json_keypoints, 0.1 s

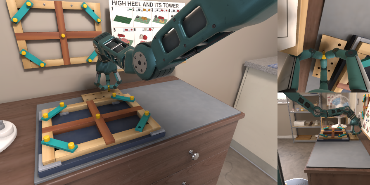R 657 -199 47, 6 -12 -99, -76 63 -12, 9, tips 0 -13 135, 12 7 136, -11 6 137. Base. Camera 102 296 386, 55 -71 -44, -78 -62 3
{"arm": {"points": [649.7, -185.0, 166.3, 667.8, -208.3, 49.1, 645.4, -189.7, 45.6], "thumb": [0.0, -12.8, 135.0], "index": [11.5, 6.7, 136.5], "middle": [-11.0, 6.4, 136.8]}, "base": [0.0, 0.0, 0.000]}

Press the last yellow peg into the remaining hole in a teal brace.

{"arm": {"points": [627.1, -174.3, 181.2, 644.5, -197.0, 63.9, 623.2, -179.4, 60.6], "thumb": [0.0, 5.0, 120.5], "index": [-13.5, -7.4, 109.6], "middle": [14.0, -8.7, 108.9]}}
